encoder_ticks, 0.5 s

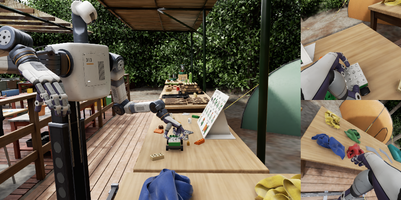R joints 83 115 -73 131 -92 61 -160, 355 -453 356, 0 0 -100, 100 0 0, 96, tips 15 -12 123, 21 106 124, 4 106 125, -13 107 122, -28 104 102. L joints -18 27 -3 120 19 -58 45, 430 253 54, 12 -36 -93, -94 -34 1, 37, tips 19 -10 111, 18 -80 109, 6 -45 63, -10 -43 56, -22 -41 51. Torso joints 732. Base. Camera 905 -874 468, -48 87 -15, 88 48 -4
2988,3357,1223,3542,997,2740,226,96,15,-12,123,21,106,124,4,106,125,-13,107,122,-28,104,102,1848,2359,2018,3418,2260,1391,2562,37,19,-10,111,18,-80,109,6,-45,63,-10,-43,56,-22,-41,51,732,0,0,2048

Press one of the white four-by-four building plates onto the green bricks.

2986,3342,1231,3539,993,2751,237,96,15,-12,123,21,106,124,4,106,125,-13,107,122,-28,104,102,1849,2347,2007,3373,2248,1416,2556,22,18,-43,102,20,-53,100,6,-45,63,-10,-43,56,-22,-41,51,730,0,0,2048
